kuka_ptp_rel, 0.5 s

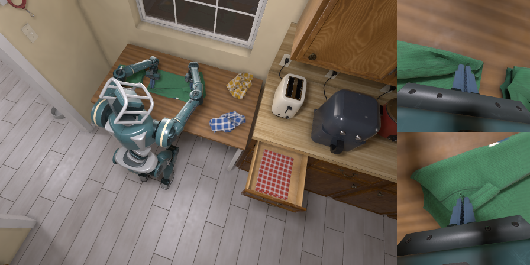R joints 92 18 -103 45 -74 94 -153, 579 -189 857, -23 0 -97, 1 100 0, 3. L joints 88 11 -105 44 -63 106 -147, 504 129 835, -54 -1 -84, -1 100 0, 4. Torso joints 313. Base. Camera -416 -548 2278, 41 12 -91, 31 -95 2

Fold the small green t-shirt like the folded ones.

R: PTP_REL {A1 -3.35, A2 -3.15, A3 -0.46, A4 -6.40, A5 -0.76, A6 -1.32, A7 -3.21}
R: GRIP(1.0)
L: PTP_REL {A1 -2.41, A2 -3.89, A3 -0.47, A4 -8.49, A5 -0.21, A6 2.34, A7 -4.21}
L: GRIP(1.4)
